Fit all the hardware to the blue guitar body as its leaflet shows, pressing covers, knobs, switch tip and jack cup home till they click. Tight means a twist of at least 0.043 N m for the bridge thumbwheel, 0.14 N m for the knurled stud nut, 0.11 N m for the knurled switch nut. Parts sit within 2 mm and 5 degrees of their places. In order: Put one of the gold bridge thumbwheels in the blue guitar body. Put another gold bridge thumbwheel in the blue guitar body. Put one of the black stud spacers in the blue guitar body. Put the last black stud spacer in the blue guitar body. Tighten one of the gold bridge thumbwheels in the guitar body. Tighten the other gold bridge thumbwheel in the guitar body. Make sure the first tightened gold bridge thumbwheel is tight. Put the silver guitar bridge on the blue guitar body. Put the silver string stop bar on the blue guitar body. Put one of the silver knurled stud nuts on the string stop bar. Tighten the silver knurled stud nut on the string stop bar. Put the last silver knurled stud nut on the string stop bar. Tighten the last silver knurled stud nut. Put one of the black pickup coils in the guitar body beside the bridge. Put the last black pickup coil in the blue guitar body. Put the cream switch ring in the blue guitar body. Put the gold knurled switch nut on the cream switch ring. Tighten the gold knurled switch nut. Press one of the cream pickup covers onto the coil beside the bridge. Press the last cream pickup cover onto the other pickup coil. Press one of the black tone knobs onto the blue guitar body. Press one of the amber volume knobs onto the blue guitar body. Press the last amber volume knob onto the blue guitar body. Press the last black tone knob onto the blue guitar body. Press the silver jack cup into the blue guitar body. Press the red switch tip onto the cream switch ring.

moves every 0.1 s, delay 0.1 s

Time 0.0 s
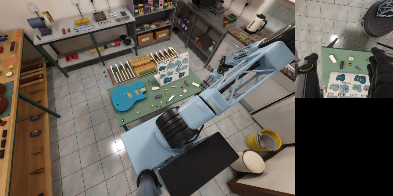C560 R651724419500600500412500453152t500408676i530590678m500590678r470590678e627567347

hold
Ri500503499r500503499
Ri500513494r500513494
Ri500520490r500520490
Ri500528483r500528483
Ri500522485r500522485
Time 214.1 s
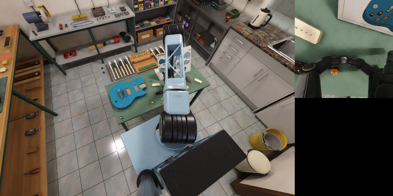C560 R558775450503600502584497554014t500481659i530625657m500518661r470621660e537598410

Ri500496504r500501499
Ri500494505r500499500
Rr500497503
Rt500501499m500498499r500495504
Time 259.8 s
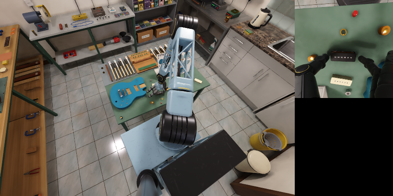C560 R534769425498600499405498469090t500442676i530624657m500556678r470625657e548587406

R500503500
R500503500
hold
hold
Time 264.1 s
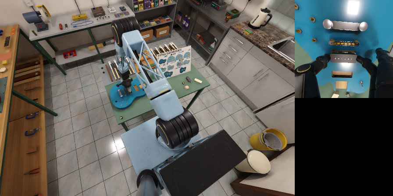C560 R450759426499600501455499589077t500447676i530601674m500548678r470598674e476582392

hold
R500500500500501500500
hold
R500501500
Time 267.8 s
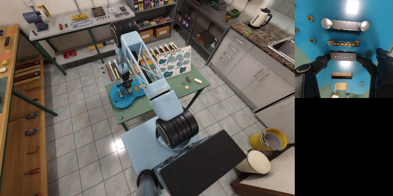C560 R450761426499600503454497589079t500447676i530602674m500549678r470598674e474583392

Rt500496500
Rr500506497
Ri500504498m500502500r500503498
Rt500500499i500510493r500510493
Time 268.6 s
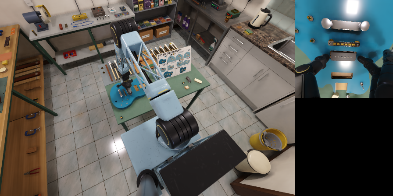C560 R450761426499600503454497589086t500444676i530620661m500554678r470620661e474583392

hold
R500496500
R500490500t500499500i500502498m500501500
R508481502500504500500t500498500m500503500
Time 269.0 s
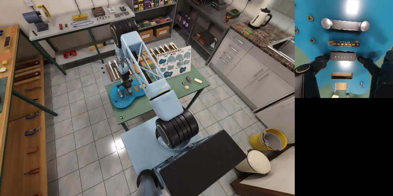C560 R450760426499600503454497589086t500444676i530622659m500554678r470619662e474582391

R518474505500510499500
R536474510500519500500t500498500i500503497m500502500
R551478514499527500500
R564484517499533500500
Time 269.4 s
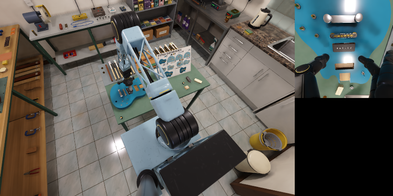C560 R460751429500600503472497596090t500442676i530623659m500556678r470619662e482572391

R567489518499535500500
R568494517500535500500
R567496518500535500500
R568498518500536500500
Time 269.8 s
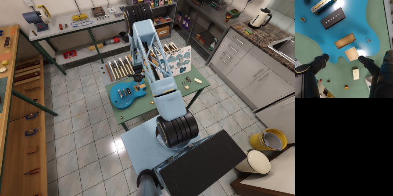C560 R486747436501600502521497598090t500442676i530622659m500556678r470619662e497569395

R568499518500536500500
R567500518500536500500
R568500518500535499500
R568500518500535499500
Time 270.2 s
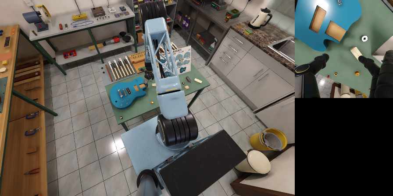C560 R514746444502600501567498574090t500442676i530622659m500556678r470619662e512570400

R568500518500535500500
R567499519501536500500
R568500518501536500500
R567500518500535500500
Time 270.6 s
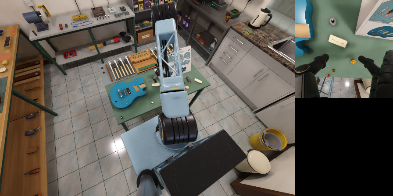C560 R541746451503600500595498532090t500442676i530622659m500556678r470619662e524574403

R568500518500535500500e529516507
R568500519501535499500e527518507
R568501518501536499500
R567502518501536499500
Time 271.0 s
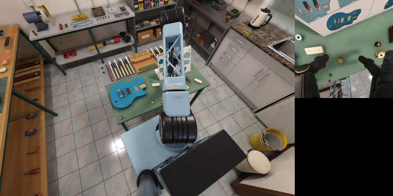C560 R569747459502600499598498482090t500442676i530622659m500556678r470619662e536582406

R567505518501535499500
R567508518501535500500
R567510518501535500500
R566514517501534499500
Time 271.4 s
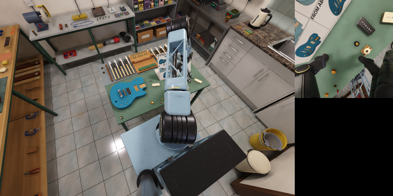C560 R597749466501600498577498436090t500442676i530622659m500556678r470619662e547596409

R562519516501532499500
R551526513501527499500
R538530509501519500500
R520528506501510500500
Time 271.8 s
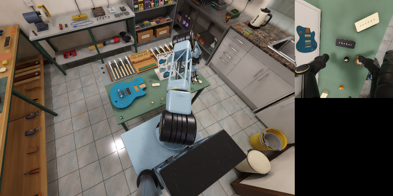C560 R620757472501600497543497410090t500442676i530622659m500556678r470619662e560617409

R508520503501504499500
R500511501
hold
hold
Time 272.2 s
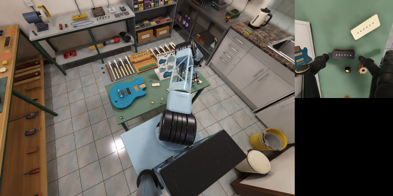C560 R624765473501600497537497407090t500442676i530622659m500556678r470619662e562623409

hold
R499501500
R499502499501499500500
R499504498
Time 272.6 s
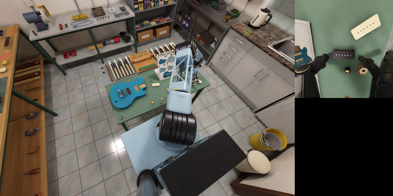C560 R623765473501600498538497407090t500442676i530622659m500556678r470619662e562623409

R500504499
R500505500
R500506500
R500506500
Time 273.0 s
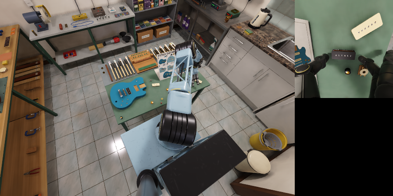C560 R623767473501600498538498408090t500442676i530622659m500556678r470619662e562624409

R500506499
R500506499
R500506499
R500505500
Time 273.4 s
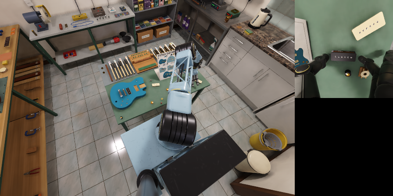C560 R623770473501600498538498408090t500442676i530622659m500556678r470619662e563627408

R500503500
R500502500
Rt500501500i500502498r500506495
Rt500504500m500496500
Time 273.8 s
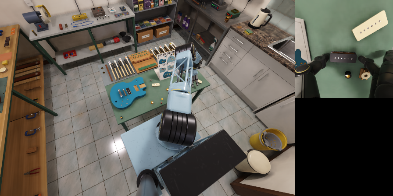C560 R623771473501600498538498408090t500442676i530622659m500556678r470619662e563628408

Rt500505500m500495500
Ri500503497
Rt500505500m500495500
Rm500495500
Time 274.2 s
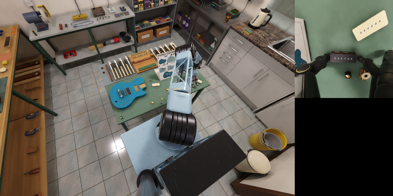C560 R623771473501600498538498408082t500446676i530621660m500552678r470624658e563628408

Rt500499500m500495499
Rt500501500m500498500
Rt500505500i500502499m500494500r500498501
Rt500507499i500497503m500493499r500494505
Ri500493505m500492499r500491507
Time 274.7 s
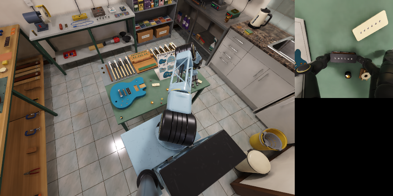C560 R623771473501600498538498408078t500447676i530621661m500549678r470619662e563628408

Rt500507499i500492506m500491499r500493505
Rt500506500i500492506r500496503
Ri500492505r500499500
Ri500492505
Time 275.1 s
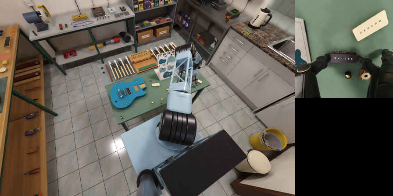C560 R623771473501600498538498408077t500448676i530611668m500549678r470608670e563628408

Ri500493505r500502499
R500495500i500492504
R499489499i500495503
R494478498i500499501
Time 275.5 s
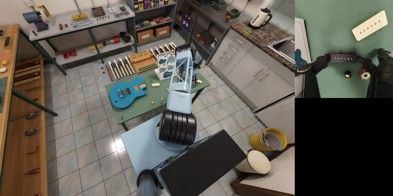C560 R623769473501600498538498408077t500448676i530601674m500549678r470607671e563626408

R486468496i500497501
R468464493500499500500i500499500
R450468489i500501499
R436476485499499500500i500498500
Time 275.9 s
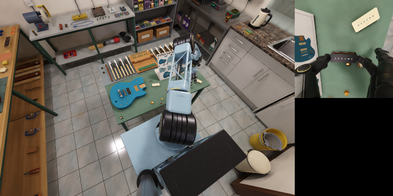C560 R612757470501600499539499408077t500448676i530601674m500549678r470608670e553608410

R432482484499499500500
R430488483
R429491483499499500500
R429494482499498500500
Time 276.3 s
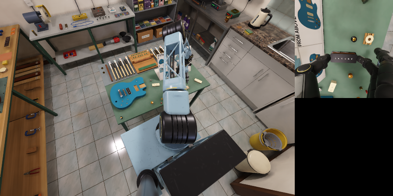C560 R584751463501600499540499408077t500448676i530597674m500549678r470608670e533593409

R430496483
R430498483
R430499484499499501500
R430499483
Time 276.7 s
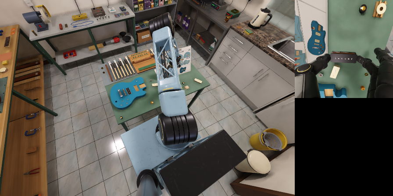C560 R556750456501600499541499409077t500448676i530597674m500549678r470608670e515585406

R430499483499499500500
R430499483499499500500
R429500483
R430500483500499500500
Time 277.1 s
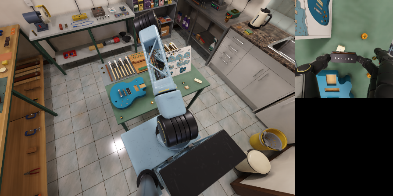C560 R527750449501600498543498410077t500448676i530597674m500549678r470608670e497581400

R430500483500498500500
R430500483
R431500483
R431503483499499500500
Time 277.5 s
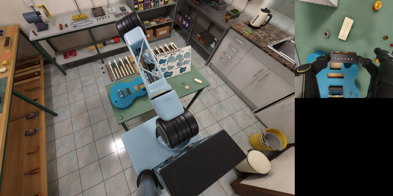C560 R499750442501600499544498410077t500448676i530597674m500549678r470608670e477580392

R432507484
R440512486500499501500
R451516488500499501500
R470517492
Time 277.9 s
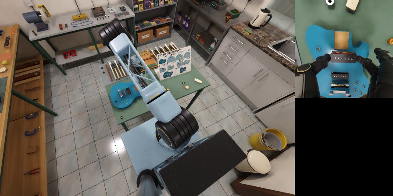C560 R474755437501600498545498411077t500448676i530597674m500549678r470608670e461584383

R486517497
R497511500
hold
hold
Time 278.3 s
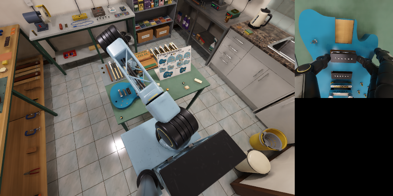C560 R470760435501600498545498411077t500448676i530597674m500549678r470608670e459589383

hold
hold
R500500501
R500500502
R499500502501499500500
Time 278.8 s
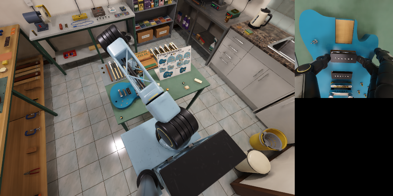C560 R470760436501600498545498411077t500448676i530597674m500549678r470608670e459589384

R500501501
hold
R500501500
R500501500
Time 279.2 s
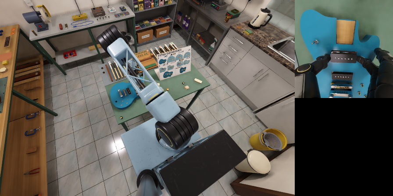C560 R470760436501600499546499411077t500448676i530597674m500549678r470608670e459589384

hold
R500501499
R500501500
R500501500
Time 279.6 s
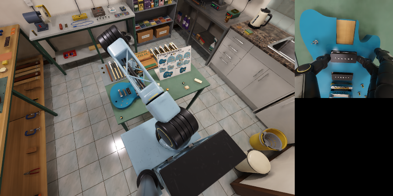C560 R470761436501600499546499411077t500448676i530597674m500549678r470608670e459589384

R500501500
hold
hold
hold
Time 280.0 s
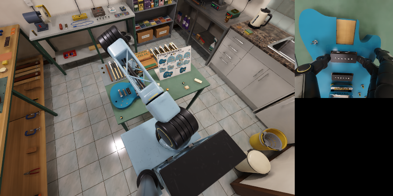C560 R470761436501600499546499411077t500448676i530597674m500549678r470608671e459590384

Rt500504500m500494500r500501499
Rt500501500m500499500r500501500
Rt500499500m500501500
Rr500501499
Rt500499500m500501500
Rt500497500i500509495m500503500r500506496
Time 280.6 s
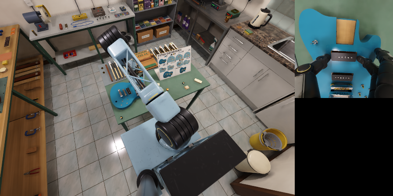C560 R470761436501600499546499411079t500447676i530597674m500550678r470608670e459590384

Ri500515492m500504500r500511492
Rt500497500i500516491r500513490
Ri500517489r500510492
Ri500512491r500507494
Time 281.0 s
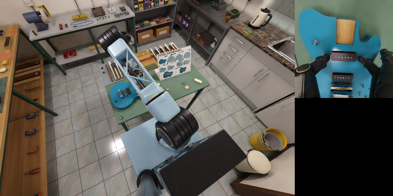C560 R470761436501600499546499411085t500445676i530615665m500554678r470620661e459590384

Ri500509493r500504496
Rr500503497
Ri500505496
Ri500502498
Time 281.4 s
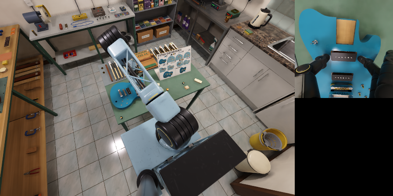C560 R470761436501600499546499411086t500444676i530624658m500554678r470624657e459590384

hold
R500498500i500502498
R500492500
R505486500500497500500t500502500i500503497m500498500
R519480501500489500500t500506500m500494500
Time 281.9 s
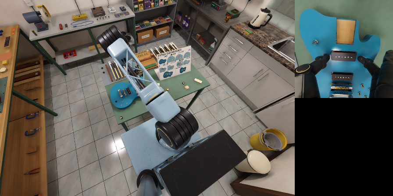C560 R470759436501600499546499411086t500444676i530622659m500554678r470624657e460587383

R536480502500479500500t500509497m500491497
R552484503500470500500t500511491m500489491
R561489504500465500500t500512487m500489487
R562494504499463500500t500511484m500490485
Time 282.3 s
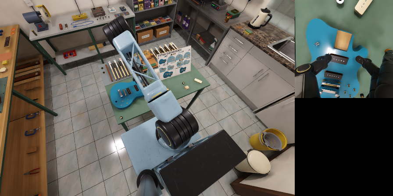C560 R486752437501600500573499431064t500455671i530621660m500542672r470624657e477577391

R561497504499463500500t500511489m500490490
R561500503499463500500m500496495
R562499504500463501500m500497499
R563499504500463501500t500503500m500496500
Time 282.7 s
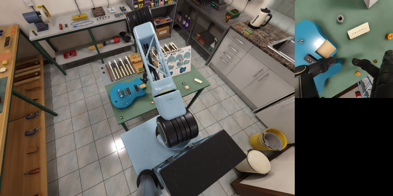C560 R511751439501600500598499478042t500467658i530621660m500532660r470624657e504574399

R565499504500462500500t500498505i500503497m500497499
R565500503500461500500t500495506i500500499m500493498r500495504
R566500504500461500500t500497500i500504497m500499500r500501500
R566500504499461500500t500502497
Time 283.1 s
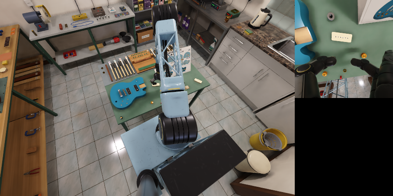C560 R537751441501600500594499533038t500465661i530619662m500527659r470622659e532573402

R567501504499461500500t500499497m500499500r500502499
R568502504500460501500t500504499m500501501r500501500
R569504503500460501500i500503497m500501500
R570505504500460500500t500503500e574512485
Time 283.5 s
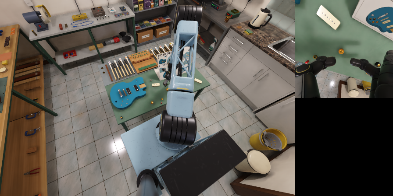C560 R565752442500600500561500579037t500467658i530623659m500528660r470624657e560575400

R568508504500459500500e571517483
R569511504500458500500i500503497
R570516504500459500500
R568521504500460500500
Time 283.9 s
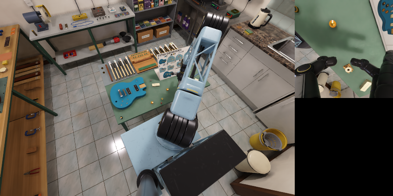C560 R593756444500600500506500600036t500469658i530622659m500529660r470625657e588584392

R555527503500467500500
R539531502501477500500
R520529502501487500500
R507522501
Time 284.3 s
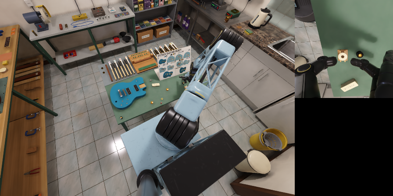C560 R613767445499600499465500594036t500469658i530622659m500529660r470625657e604600387

R501513500
hold
hold
hold
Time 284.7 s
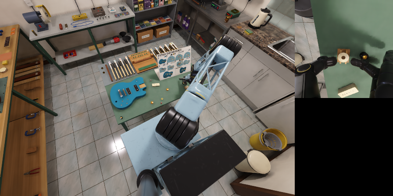C560 R614772446499600500463500593036t500469658i530622659m500529660r470625657e604603387

R499500500
R499502500
R499504499
R499505499
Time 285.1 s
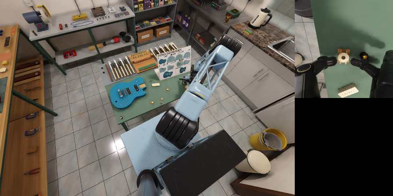C560 R614772446500600500463500593036t500469658i530622659m500529660r470625657e604603388

R499505500
R499504500
hold
R500501501
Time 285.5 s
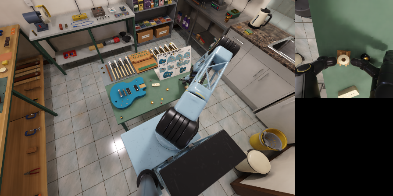C560 R614774445500600500463500593036t500469658i530622659m500529660r470625657e604605388

R500500501t500502500i500502498m500498500
R500500500t500505500m500495500
hold
Rt500504500i500503497m500495500
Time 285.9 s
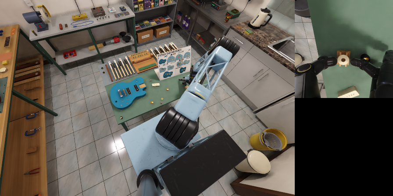C560 R614774445500600500463500593031t500471658i530621660m500526660r470625657e604605388

Rt500503500m500495500
Rt500503499m500495500
Rt500499499m500499499
Ri500502498m500499499r500496503
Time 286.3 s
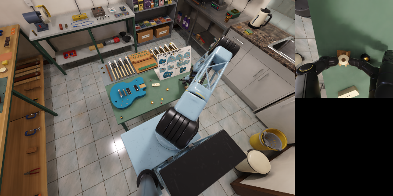C560 R614774445500600500463500593025t500474659i530621661m500522661r470625657e604605388

Ri500500499r500494505
Rr500494505
Rt500502500i500501499m500498500
Rr500496503
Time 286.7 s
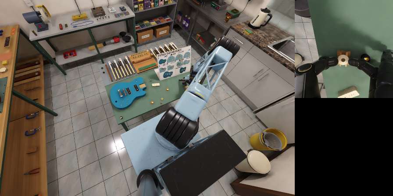C560 R614774445500600500463500593026t500472658i530616664m500522660r470619661e604605388

Ri500503497
R500498500
R499493500r500499501
R498486499
